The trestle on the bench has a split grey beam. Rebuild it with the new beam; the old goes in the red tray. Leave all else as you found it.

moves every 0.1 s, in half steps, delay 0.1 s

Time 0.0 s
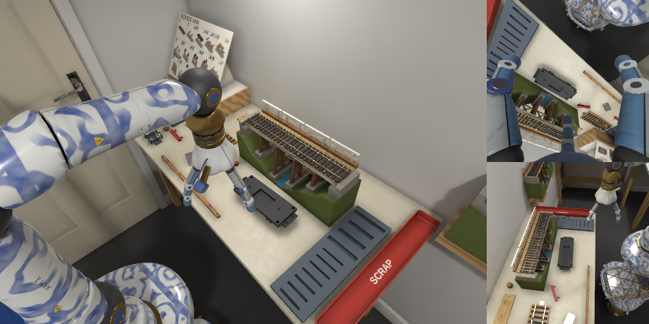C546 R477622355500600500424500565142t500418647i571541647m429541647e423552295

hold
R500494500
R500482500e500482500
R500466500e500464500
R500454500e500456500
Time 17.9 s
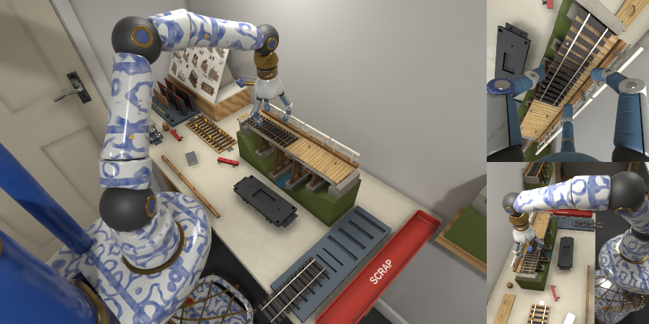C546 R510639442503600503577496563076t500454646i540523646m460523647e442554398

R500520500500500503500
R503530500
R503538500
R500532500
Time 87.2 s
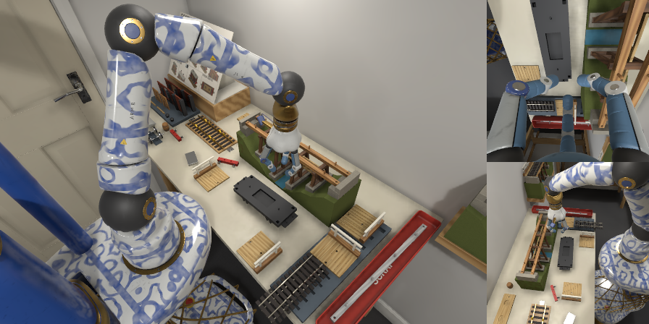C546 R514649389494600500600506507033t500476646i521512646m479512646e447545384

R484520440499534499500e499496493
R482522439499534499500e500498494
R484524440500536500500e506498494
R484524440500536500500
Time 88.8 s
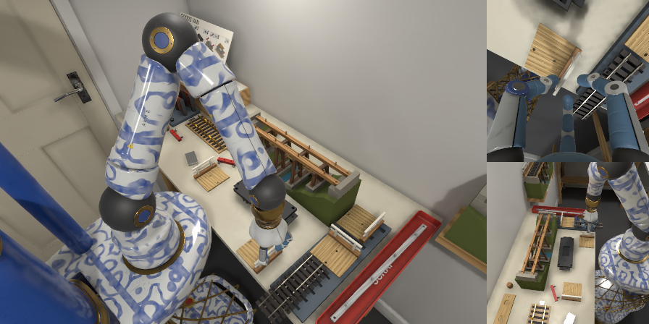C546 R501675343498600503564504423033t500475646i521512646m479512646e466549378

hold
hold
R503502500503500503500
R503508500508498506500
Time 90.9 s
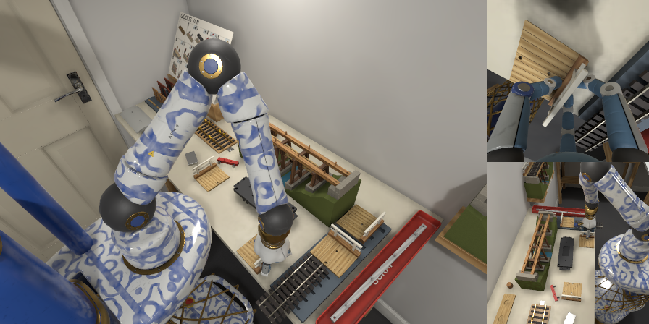C546 R501690343492599510563513424021t500481646i515510647m484510646e483560375

Rt500508497i491494495m509494495
Rt500509497i490494495m510494495
Ri492494496
Rt500509496m506494497
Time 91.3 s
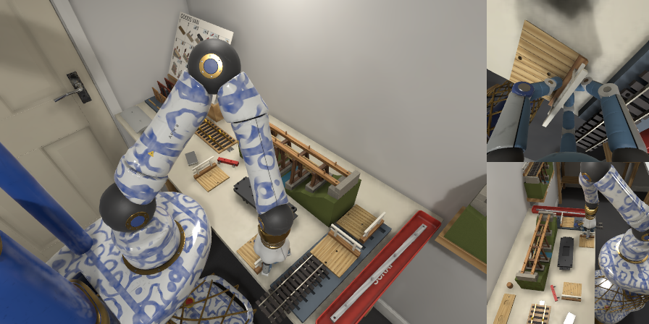C546 R501690343492599510563513424013t500482646i510508644m490508644e483560375

hold
hold
R500488500
R500472503
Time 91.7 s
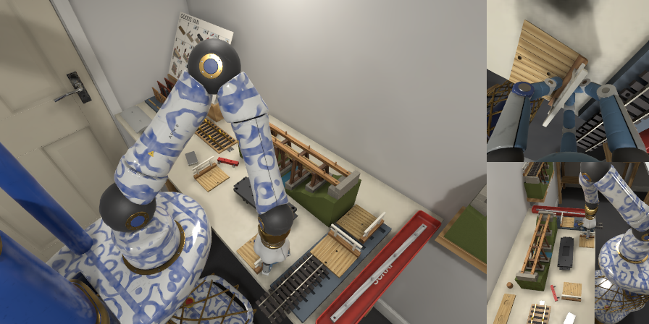C546 R501690343492599510563513424010t500482646i508508643m492508643e482559375

R500446508500496500500e455466511
R503422517500492500500e432454513
R505412537500486500500e416450515
R506414555500478500500
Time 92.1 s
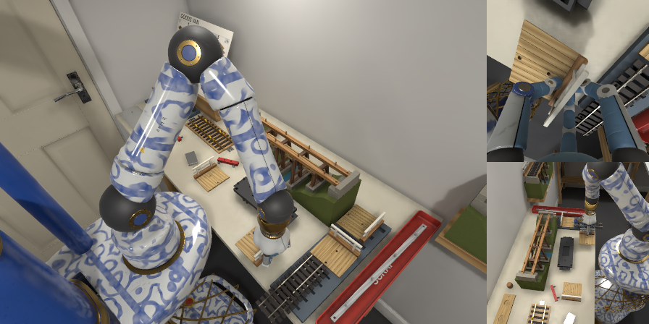C546 R502677346492599510567512426010t500482646i508508643m492508643e468549377

R508422574499472501500
R510430585499468501500
R513440591501466501500
R512448595501464501500
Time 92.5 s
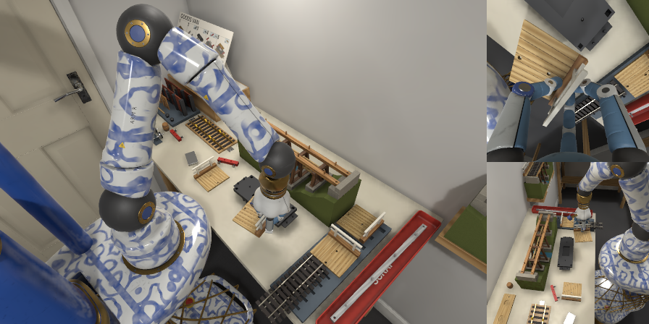C546 R503660363491599507581512443010t500482646i508508643m492508643e451543378

R513454599500462500500
R513460599500462500500e476506521
R512466598501462501500e484512527
R513470596501462501500
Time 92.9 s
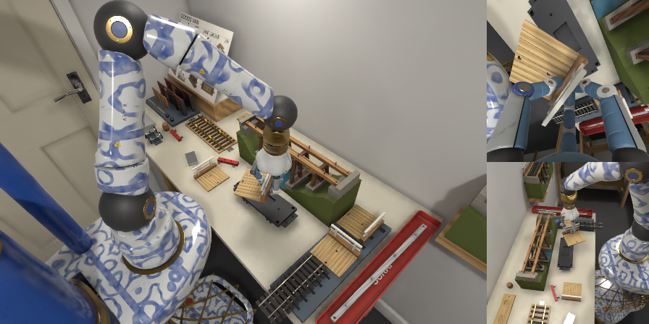C546 R506650384489599503594512468010t500482646i508508643m492508643e445544382

R513472599501462499500
R513474599501462499500
R512476598501462501500
R513478596501462501500
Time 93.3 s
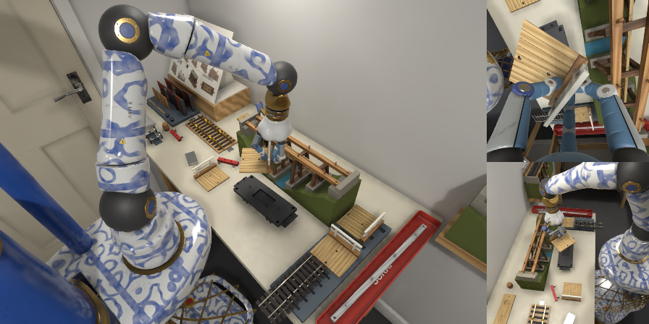C546 R508644406488599500599512497010t500482646i508508643m492508643e445548389

R513480596501462499500
R512480595501464499500
R513482596503464500500e518538541
R513488599503462500500
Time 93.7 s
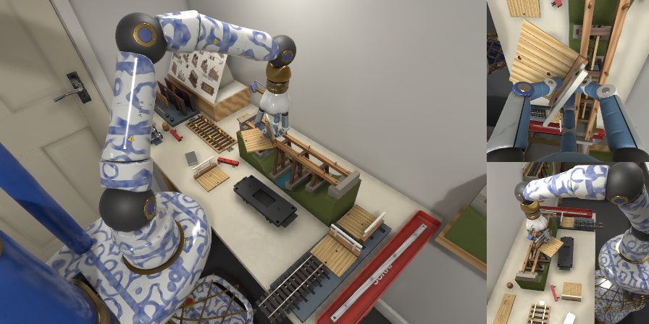C546 R511639428489599496596512526010t500482646i508508643m492508643e448555398

R512494598500462500500
R513498596500462500500
R513510591501464499500
R512524578503470500500
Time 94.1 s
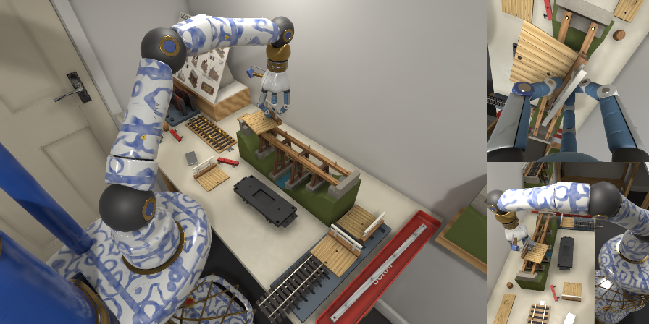C546 R514638449490599493584512553010t500482646i508508643m492508643e456568406

R506530550503480500500
R505528523
R503516506501498499500
hold
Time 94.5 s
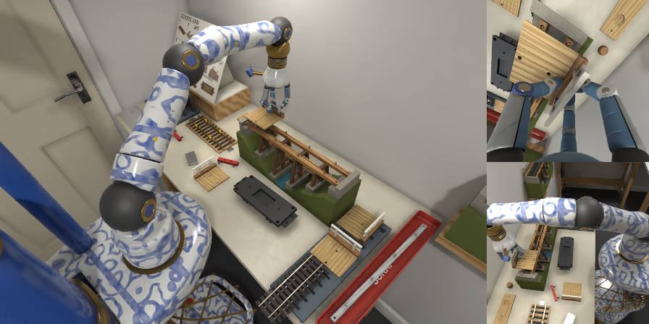C546 R515644459491599492577512563010t500482646i508508643m492508643e460575410

hold
hold
hold
R500500500
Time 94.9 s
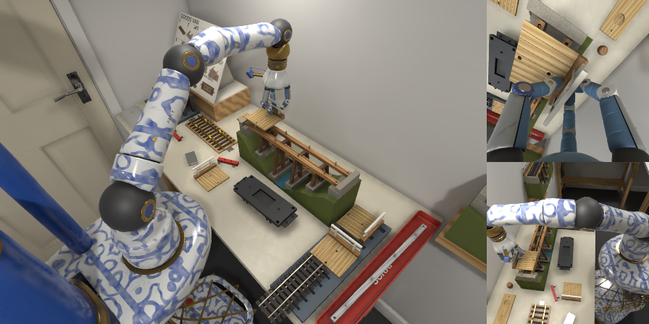C546 R515644459491599492577512563010t500482646i508508643m492508643e460575410

R497502503
R496502504
R496502504
R497504506
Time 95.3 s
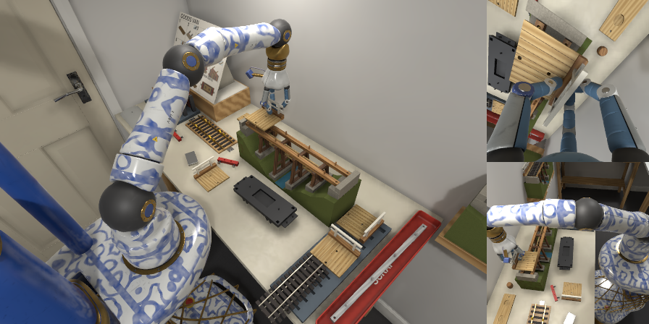C546 R514645459491599492577512563010t500482646i508508643m492508643e459575410

R499508504
R499508501
R499508499
R500510500
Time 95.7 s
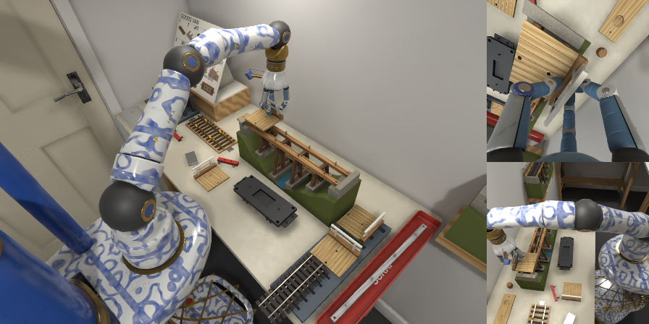C546 R514647460491599492577512563010t500482646i508508643m492508643e459576410

R500510500
R500510500
R499510499
R500508500
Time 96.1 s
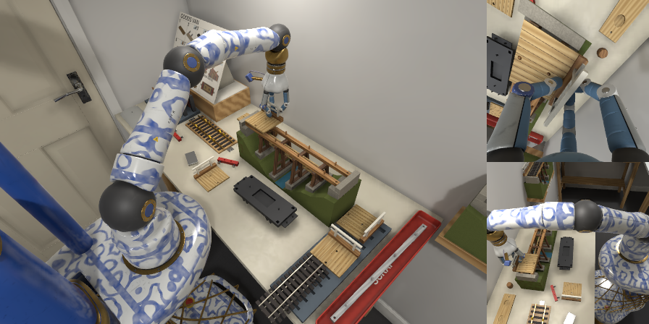C546 R514649460491599492577512563010t500482646i508508643m492508643e459576411

R500504500
hold
hold
hold
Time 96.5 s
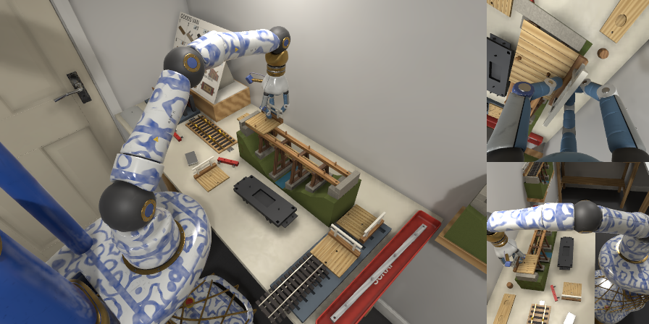C546 R514650460491599492577512563010t500482646i508508643m492508643e459576411

R500498500t500505497i501497499m499497499
R500496500t500498500i508501502m492501502
R500494500t500494500i513504503m487505503
R500480500500500497500t500493500i514505503m486505503
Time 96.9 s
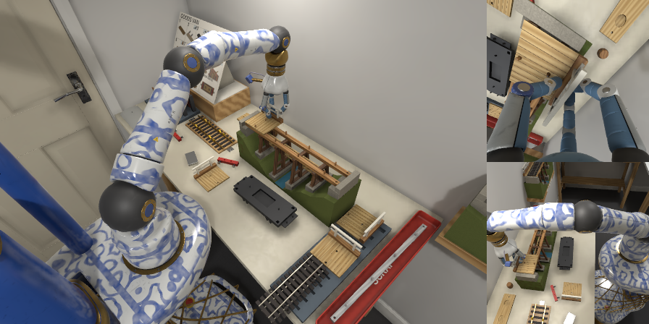C546 R514650460491599492577512563013t500481646i509508643m491508643e459576411

R499460499503500494500i510504502m490504502
R499438499506500492500t500498501i504502501m496502501
R497424497507500490500e473462484
R490440496506494494500i499500500m501500500
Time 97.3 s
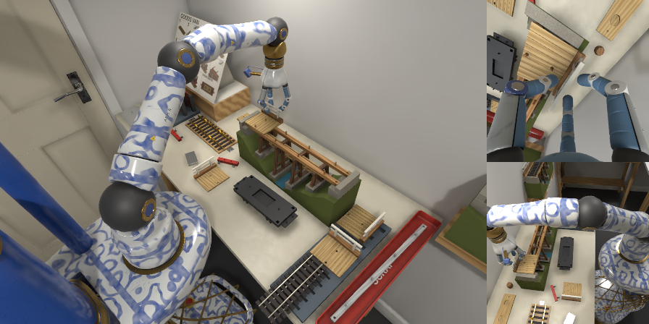C546 R514639460496600495577506563036t500474647i522513647m478513647e455569408

R480466494501488499500
R469488488500478500500
R455502485500470500500
R446512482499466501500
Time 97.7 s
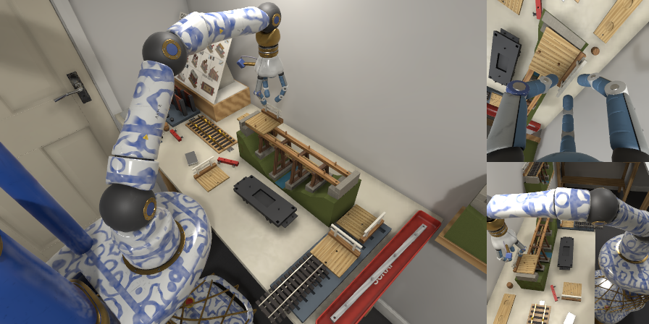C546 R508633458498600497569503573035t500475647i522513647m478513647e448562404

R446518482499464501500
R446522482499464501500
R445524481499464501500
R445526481500464500500
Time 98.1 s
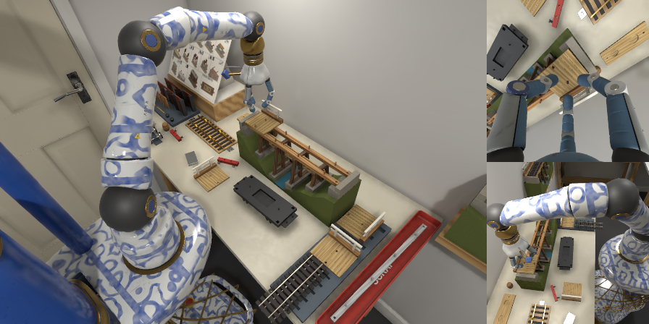C546 R496637454498600497546504589034t500475647i522513647m478513647e440555399

R446528482500464500500
R444528482497464500500
R445528484499464501500
R446530482500464500500e475484483
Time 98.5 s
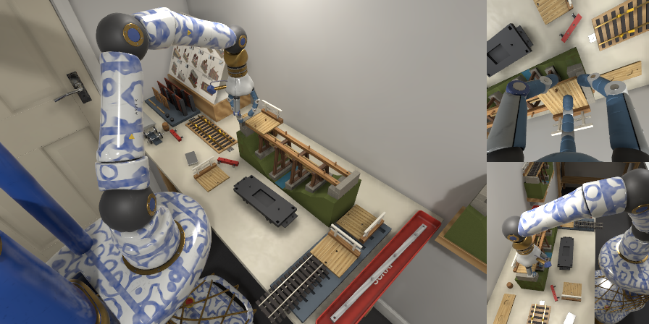C546 R484644450500600496520504598034t500475647i522513647m478513647e435550394

R445532481500464500500
R444532482499464501500
R446532482499464501500
R446532482500466500500
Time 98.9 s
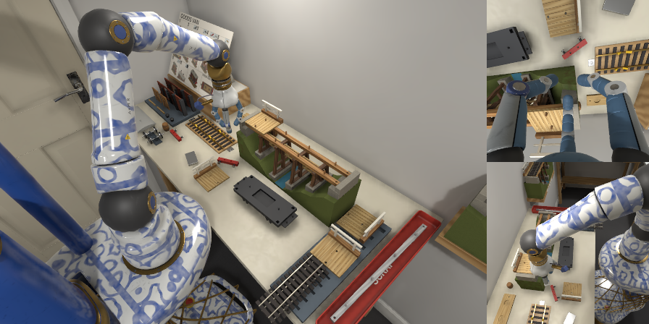C546 R472651446501600496492504600034t500475647i522513647m478513647e430547391

R444534482500464500500
R446536482500464500500
R446538482499464501500
R446540482499464501500
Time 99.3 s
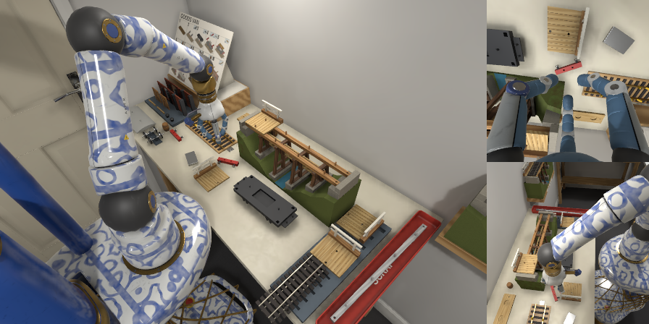C546 R460659442502600497465504594034t500475647i522513647m478513647e427545388

R446544482501464501500
R448548484501466501500
R455548485500472500500
R470542490500482500500
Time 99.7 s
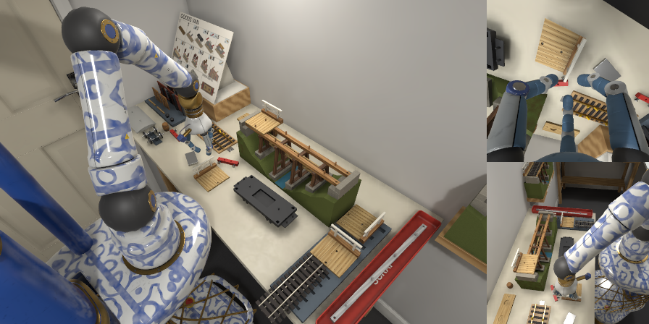C546 R449668438502600497443504582034t500475647i522513647m478513647e426546389

R486532494500490500500
R496516499
hold
hold
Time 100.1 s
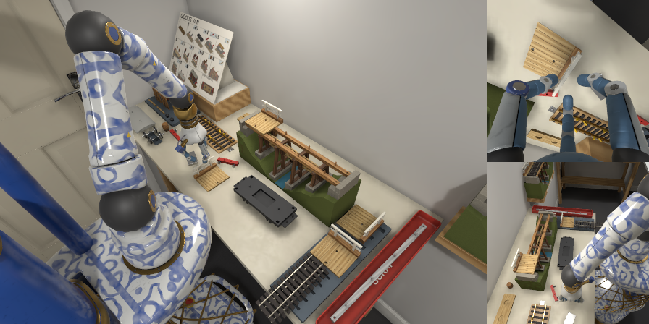C546 R445675437503600497436504577034t500475647i522513647m478513647e425548392

hold
R500502500496500499500e486506508
R500508500492500494500
R499522501490500493500
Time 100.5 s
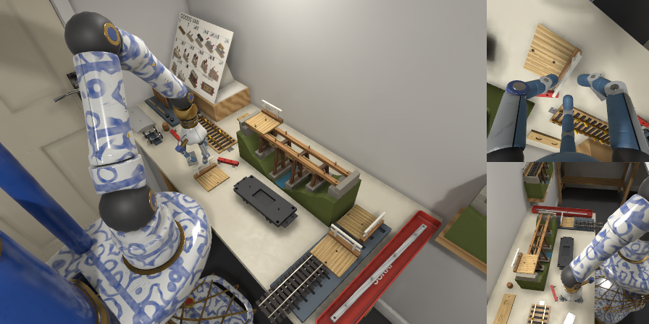C546 R445676437504600494436507576034t500475647i522513647m478513647e422549394

R500536503492500494500
R500550503496500496500
R500558500
R500548497
